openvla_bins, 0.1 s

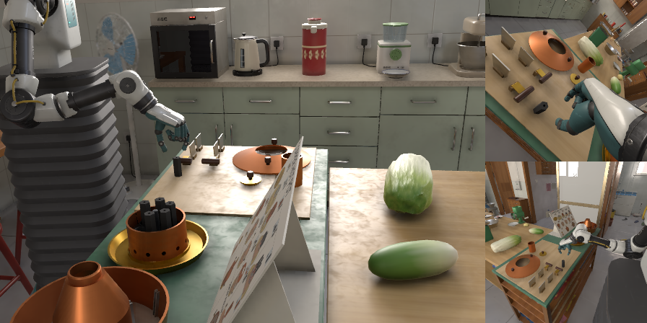R -199 -43 1400, 5 93 36, 100 -7 4, 26, tips 15 18 124, 15 75 125, 7 43 74, -10 41 66, -22 39 60. Base. Camera 567, -4 -93 -36

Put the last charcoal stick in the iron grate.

128 130 132 127 116 123 70 128 128 128 128 128 128 128 128 128 128 128 128 128 128 128 128 128 128
